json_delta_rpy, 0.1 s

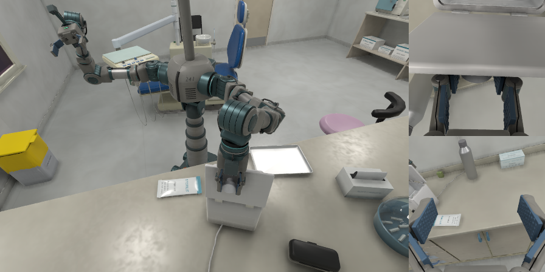R 449 -243 539, 69 67 -26, 65 -74 -17, 96. L 558 476 307, 14 3 -99, -30 96 -1, 39. Base. Camera 851 576 773, -64 -38 -67, -49 87 -3

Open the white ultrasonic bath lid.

{"right": {"position": {"x": 0.4, "y": -0.3, "z": -0.2}}, "left": {"position": {"x": 6.2, "y": 2.6, "z": -2.2}, "rotation": {"roll": -0.5, "pitch": 1.9, "yaw": 0.0}, "grip": 0.37}}
